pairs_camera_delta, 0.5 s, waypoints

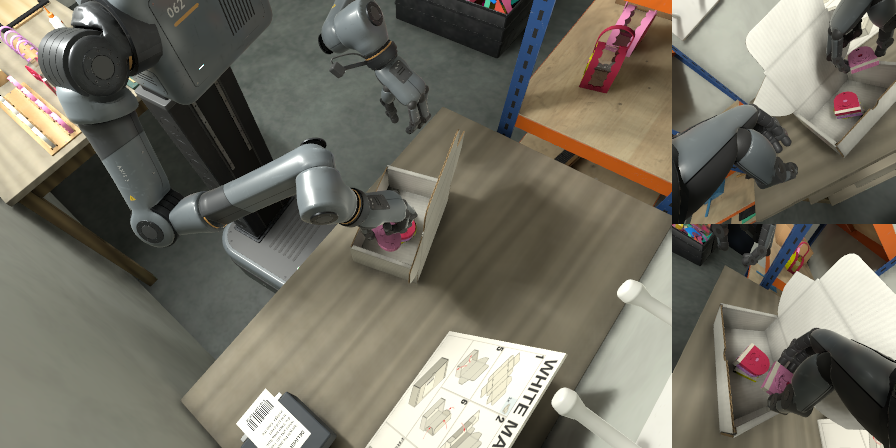R 97 6 836, 16 52 84, 92 -39 7, 44, tips 16 15 124, 26 76 125, 6 75 125, -13 41 62. L 145 -220 913, 14 48 87, -78 -49 40, 25, tips 17 -26 123, 25 -68 124, 6 -67 125, -13 -40 67. Base. Camera 869, -15 -47 -87

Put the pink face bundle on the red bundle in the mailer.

R: position x=+36 y=-30 z=+67 rotation rx=-0.1 ry=+0.1 rz=-0.2 grip=-15 thumb thumb_x=+1 thumb_y=+5 thumb_z=-1 index index_x=+0 index_y=-2 index_z=+0 middle middle_x=+0 middle_y=-1 middle_z=+0 ring ring_x=+0 ring_y=+0 ring_z=+1 | L: position x=+0 y=+0 z=+0 grip=-1 index index_x=+0 index_y=+0 index_z=+0 middle middle_x=+0 middle_y=+1 middle_z=-1 ring ring_x=+0 ring_y=+0 ring_z=+0
